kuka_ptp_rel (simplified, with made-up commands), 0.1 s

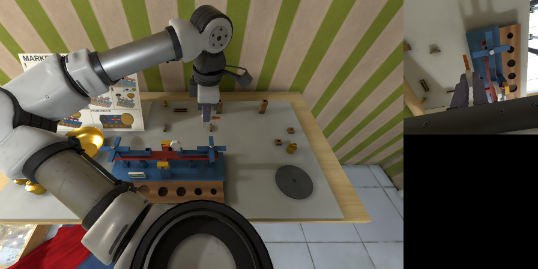R joints -64 105 68 126 65 99 23, 590 -13 232, 0 1 -100, -100 -1 0, 9. Torso joints 652. Base. Head 0 52. Camera 245 0 586, 61 0 -79, 0 -100 0

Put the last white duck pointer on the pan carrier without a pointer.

PTP_REL {A1 -4.84, A2 0.85, A3 -1.31, A4 0.27, A5 -1.46, A6 0.21, A7 4.01}
GRIP(0.0)
SET_torso({t1 -2.1})
